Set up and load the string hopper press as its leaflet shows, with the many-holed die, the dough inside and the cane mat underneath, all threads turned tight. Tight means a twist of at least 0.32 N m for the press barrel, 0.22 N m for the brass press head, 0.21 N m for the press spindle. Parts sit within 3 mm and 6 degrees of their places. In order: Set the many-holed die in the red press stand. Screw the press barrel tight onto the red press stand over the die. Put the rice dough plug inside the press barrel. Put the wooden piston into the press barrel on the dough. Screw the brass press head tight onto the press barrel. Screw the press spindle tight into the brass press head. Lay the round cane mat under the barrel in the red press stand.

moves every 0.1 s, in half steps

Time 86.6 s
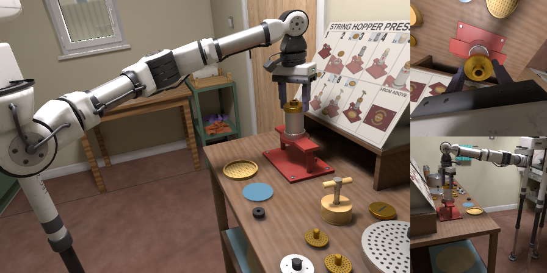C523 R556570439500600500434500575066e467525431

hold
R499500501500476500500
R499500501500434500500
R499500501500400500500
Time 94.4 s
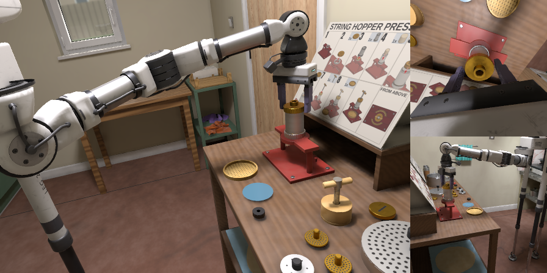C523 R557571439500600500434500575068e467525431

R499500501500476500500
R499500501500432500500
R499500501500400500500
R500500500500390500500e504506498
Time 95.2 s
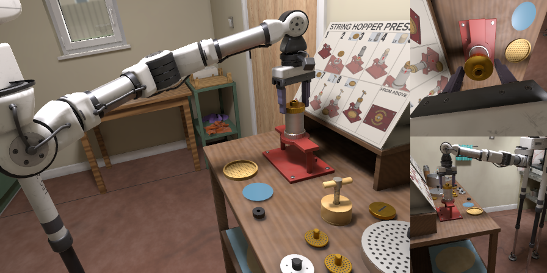C523 R556571439500600500411500454068e467526431

R500500500500390500500
R500500500500390500500
R500500500500388500500
R500500500500388500500
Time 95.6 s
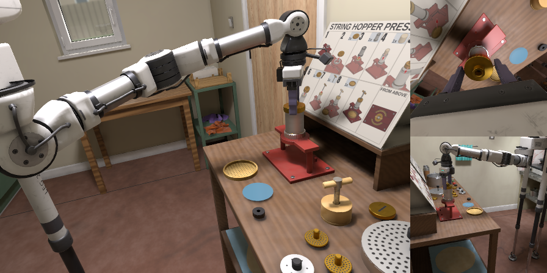C523 R556571439499600500472500404068e467525431

R500500500501388499500
R500500500501390499500
R500500500500390500500
R500500500499388499500
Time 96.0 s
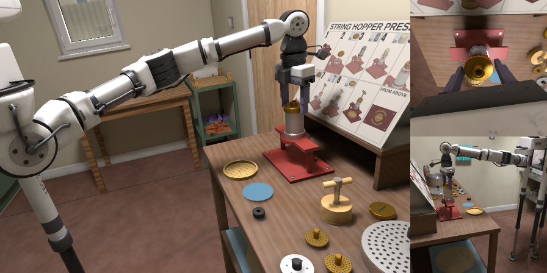C523 R556571439500600500549500413068e467525431

R500500500499388499500
R500500500500388500500
R500500500500388500500
R500500500500390500500
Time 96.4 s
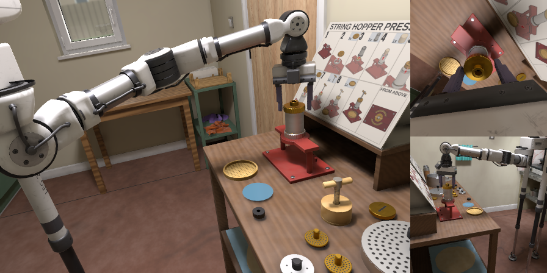C523 R556571439500600500597500476068e467524431

R499500501500390500500e499504501
R500500500500388500500
R500502500500388500500
R500500500500388500500
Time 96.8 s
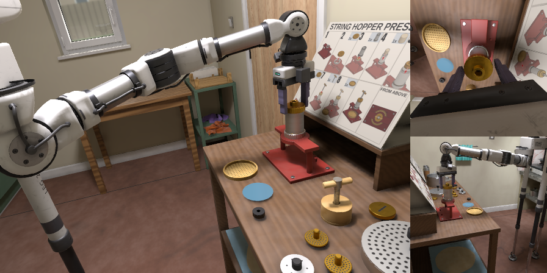C523 R556571439500600500585500553068e467524431

R500500500500404500500
R500500500500430500500
R500500500500458500500
hold
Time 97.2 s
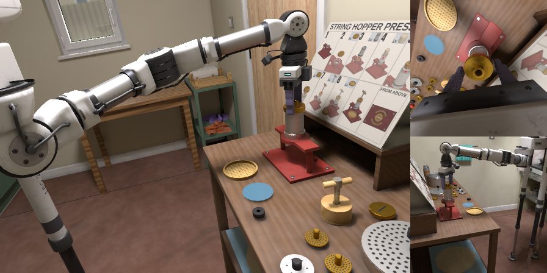C523 R556571439500600500553500585068e467524431

hold
hold
R500500500500500500460
R500500500501500499460
R500500500501500499460
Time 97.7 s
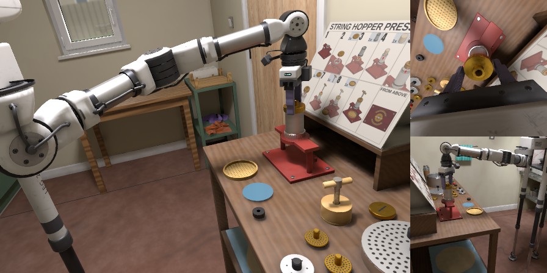C523 R556571439500600500553500585060e467524431

R500500500500500500460
R500500500500500500490
R500500500500500500490
R500500500500524500490
R500500500500566500500
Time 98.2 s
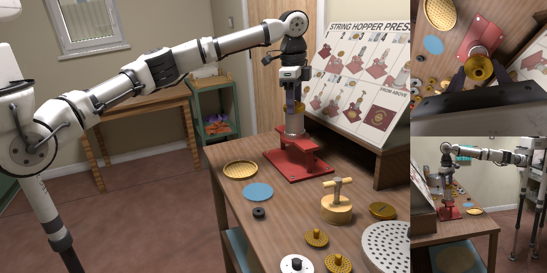C523 R556571439500600500558500582059e466524431

R500500500500598500500
R500500500500608500500
R500500500501608501500
R500500500501608501500
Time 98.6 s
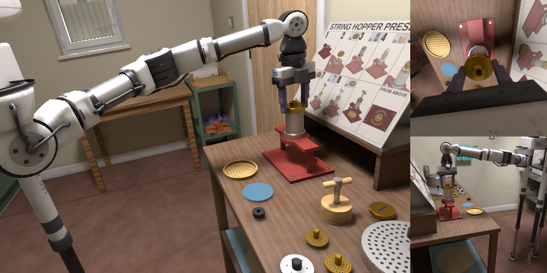C523 R556571439500600500598500522059e466524431

R500500500501610501500
R500500500500610503500
R500500500500610503500
R501500501501610501500
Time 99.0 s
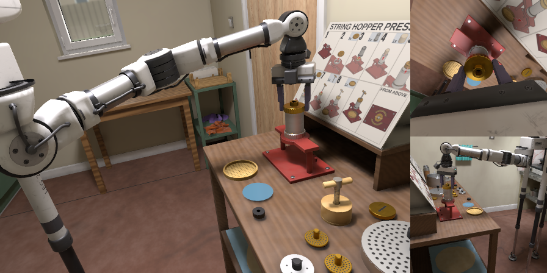C523 R556571439500600500584500446059e466525431

R501500501501610501500
R501500501501610501500
R500500500501610501500
R500500500501608501500
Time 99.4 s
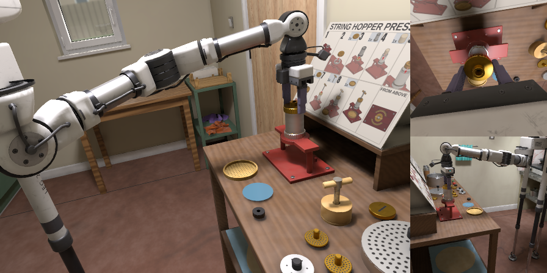C523 R556571439500600499520499402059e467525431

R501500501501608501500
R501500501501610499500
R501500501501610499500
R501500501501610499500
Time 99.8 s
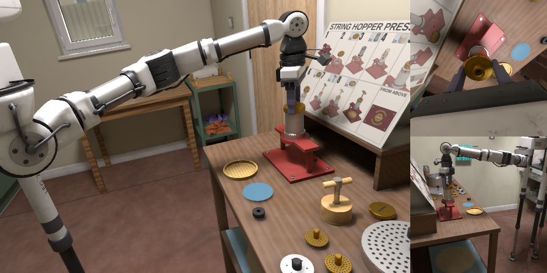C523 R556571439500600499444499417059e467525431

R500500500503610500500
R500500500500610500500
R500500500500608500500
R501500501500608500500
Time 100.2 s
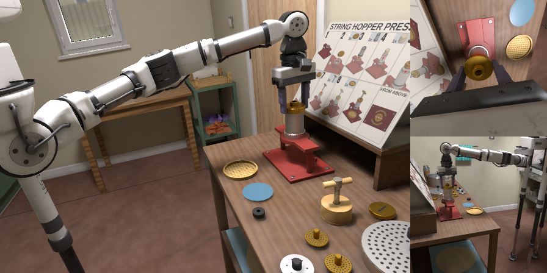C523 R556571439500600500402500481059e467525431

R500500500500610500500
R500500500500610500500
R500500500500594500500
R500500500500564500500
